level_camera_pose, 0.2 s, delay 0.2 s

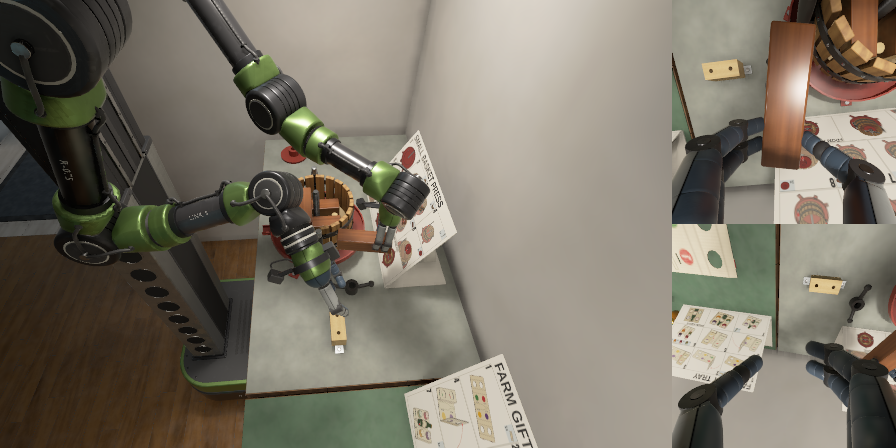R 11 608 314, 41 91 -11, -21 21 96, 46, tips 0 -32 146, 12 32 147, -12 31 146. L 121 728 547, -14 99 -2, 13 4 99, 35, tips 0 25 144, 12 -27 147, -12 -27 146. Base. Camera 950, 1 78 63, 100 -1 0
R503652329541591489479521596046t500500500i500500500m500500500 L530682387486599498513504599035t500500500i500500500m500500500 B500500500

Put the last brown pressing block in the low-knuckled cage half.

R503652329541591489479521596047 L526672403485599507560504580020t500469486i500529489m500528490
